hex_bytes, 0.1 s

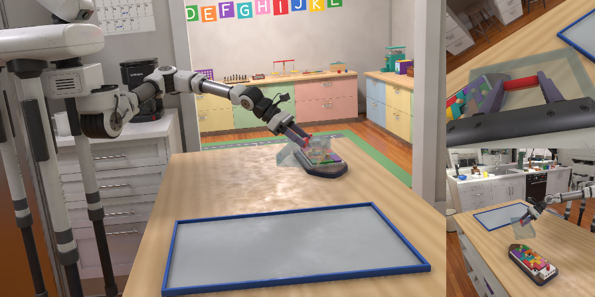R 230 375 1406, 71 64 -31, -40 0 -91, 60. Base. Camera 525, -2 26 97, 100 9 0

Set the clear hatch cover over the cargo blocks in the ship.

8066888228977FB7818C7800800800
